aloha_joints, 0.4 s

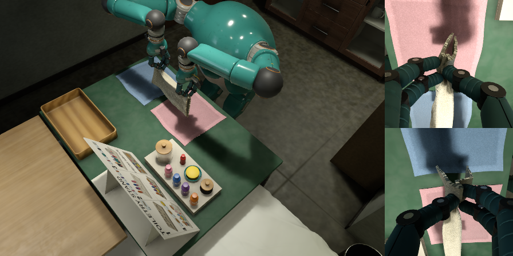R joints 121 60 -57 125 -69 102 100, 371 -93 181, 0 -1 -100, -100 7 0, 0, tips 0 5 142, 12 21 146, -12 20 146. L joints 144 67 -88 123 -62 83 80, 386 100 180, 0 0 -100, 100 -7 0, 0, tips 0 1 143, 12 -18 145, -12 -14 146. Torso joints 355. Base. Camera 946 668 1057, -43 -39 -81, -72 69 5
[2.512, 1.170, -1.538, 2.155, -1.088, 1.452, 1.397, 0.00, 0.000, 0.001, 0.143, 0.012, -0.018, 0.145, -0.012, -0.014, 0.146, 2.105, 1.043, -1.003, 2.178, -1.199, 1.774, 1.743, 0.00, 0.000, 0.005, 0.142, 0.012, 0.021, 0.146, -0.012, 0.020, 0.146, 0.355, 0.000, 0.000, 0.000]

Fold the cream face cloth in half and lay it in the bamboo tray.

[2.513, 1.170, -1.538, 2.155, -1.088, 1.452, 1.398, 0.00, 0.000, -0.015, 0.133, 0.012, -0.009, 0.141, -0.012, 0.003, 0.139, 2.105, 1.043, -1.003, 2.178, -1.199, 1.774, 1.743, 0.00, 0.000, 0.018, 0.134, 0.012, 0.008, 0.141, -0.012, 0.005, 0.141, 0.355, 0.000, -0.017, -0.002]
